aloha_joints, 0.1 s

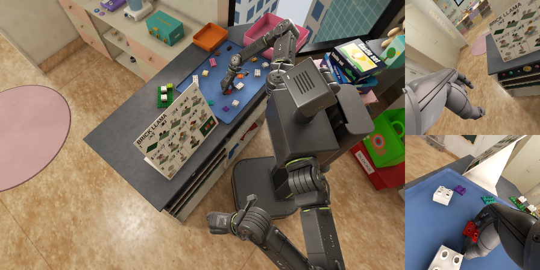R joints 79 115 -123 106 138 -36 -81, 226 -463 1, -9 14 -99, 83 55 0, 19, tips 14 16 90, 14 59 91, 5 37 62, -8 34 56, -18 33 50. L joints 134 90 -102 134 94 -81 31, 380 300 329, 0 0 -100, -97 26 0, 30, tips 13 -10 104, 12 -69 105, 5 -37 63, -8 -34 55, -17 -32 50. Torso joints 688. Base. Camera 397 388 1157, 1 -45 -89, -99 9 -6
[2.337, 1.572, -1.775, 2.332, 1.642, -1.415, 0.542, 0.37, 0.013, -0.010, 0.104, 0.012, -0.069, 0.105, 0.005, -0.037, 0.063, -0.008, -0.034, 0.055, -0.017, -0.032, 0.050, 1.372, 2.004, -2.143, 1.854, 2.404, -0.634, -1.409, 0.24, 0.014, 0.016, 0.090, 0.014, 0.059, 0.091, 0.005, 0.037, 0.062, -0.008, 0.034, 0.056, -0.018, 0.033, 0.050, 0.688, 0.000, 0.000, 0.000]

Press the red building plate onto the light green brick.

[2.338, 1.571, -1.775, 2.331, 1.642, -1.415, 0.543, 0.37, 0.012, -0.010, 0.105, 0.012, -0.069, 0.105, 0.005, -0.037, 0.063, -0.008, -0.034, 0.054, -0.017, -0.032, 0.050, 1.377, 2.003, -2.149, 1.852, 2.408, -0.634, -1.415, 0.19, 0.014, 0.019, 0.090, 0.015, 0.055, 0.090, 0.005, 0.037, 0.060, -0.009, 0.034, 0.054, -0.018, 0.033, 0.048, 0.688, 0.000, 0.000, 0.000]
